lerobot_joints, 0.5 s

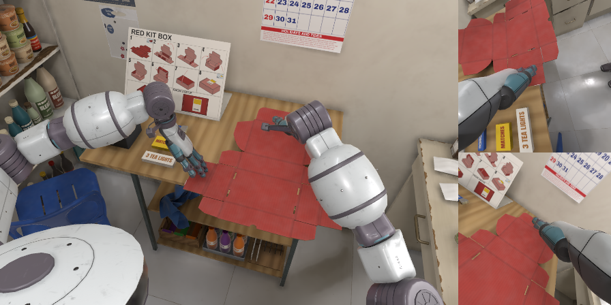R joints 103 47 -47 104 56 -89 38, 825 -233 977, 1 3 -100, 100 9 2, 34, tips 73 128 92, 37 175 123, 7 189 125. L joints 116 39 -73 97 86 -94 -14, 735 140 879, -16 45 -88, -29 83 48, 35, tips 73 -128 92, 38 -178 119, 6 -189 125. Torso joints 293. Base. Camera 75 -253 1720, 67 18 -72, 28 -96 2
{"right_j1.pos": 103.3, "right_j2.pos": 46.9, "right_j3.pos": -47.1, "right_j4.pos": 104.2, "right_j5.pos": 56.1, "right_j6.pos": -88.6, "right_j7.pos": 38.3, "right_grip.pos": 28, "right_thumb_x.pos": 72.7, "right_thumb_y.pos": 128.0, "right_thumb_z.pos": 91.8, "right_index_x.pos": 36.9, "right_index_y.pos": 174.6, "right_index_z.pos": 123.2, "right_middle_x.pos": 6.6, "right_middle_y.pos": 189.4, "right_middle_z.pos": 125.4, "left_j1.pos": 115.9, "left_j2.pos": 38.7, "left_j3.pos": -73.0, "left_j4.pos": 96.8, "left_j5.pos": 86.0, "left_j6.pos": -93.6, "left_j7.pos": -14.2, "left_grip.pos": 30, "left_thumb_x.pos": 72.5, "left_thumb_y.pos": -127.8, "left_thumb_z.pos": 91.6, "left_index_x.pos": 38.0, "left_index_y.pos": -177.5, "left_index_z.pos": 119.4, "left_middle_x.pos": 6.1, "left_middle_y.pos": -189.5, "left_middle_z.pos": 125.4, "t1.pos": 293.2, "forward.pos": 0.0, "left.pos": 0.0, "turn_left.pos": 0.0}

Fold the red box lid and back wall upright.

{"right_j1.pos": 106.6, "right_j2.pos": 40.4, "right_j3.pos": -49.7, "right_j4.pos": 95.5, "right_j5.pos": 51.0, "right_j6.pos": -91.0, "right_j7.pos": 40.1, "right_grip.pos": 28, "right_thumb_x.pos": 72.2, "right_thumb_y.pos": 128.6, "right_thumb_z.pos": 92.0, "right_index_x.pos": 37.5, "right_index_y.pos": 178.9, "right_index_z.pos": 117.8, "right_middle_x.pos": 6.7, "right_middle_y.pos": 189.4, "right_middle_z.pos": 125.4, "left_j1.pos": 114.5, "left_j2.pos": 38.6, "left_j3.pos": -73.3, "left_j4.pos": 96.5, "left_j5.pos": 84.9, "left_j6.pos": -92.6, "left_j7.pos": -14.6, "left_grip.pos": 30, "left_thumb_x.pos": 72.5, "left_thumb_y.pos": -127.8, "left_thumb_z.pos": 91.6, "left_index_x.pos": 38.0, "left_index_y.pos": -177.5, "left_index_z.pos": 119.4, "left_middle_x.pos": 5.7, "left_middle_y.pos": -190.9, "left_middle_z.pos": 124.4, "t1.pos": 292.8, "forward.pos": -0.2, "left.pos": 0.1, "turn_left.pos": 0.1}
